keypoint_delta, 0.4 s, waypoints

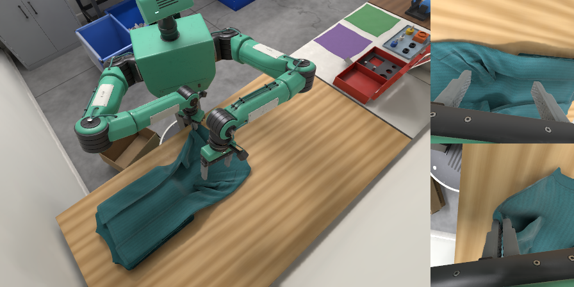R -162 973 677, 0 100 0, 89 0 -46, 4. L -51 805 377, -14 96 -25, -77 -26 -58, 90. Base. Camera 1900, -6 86 51, 100 7 0

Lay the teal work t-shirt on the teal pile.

R490509512504500498495500501 L500500500500500500500500500 B500500500
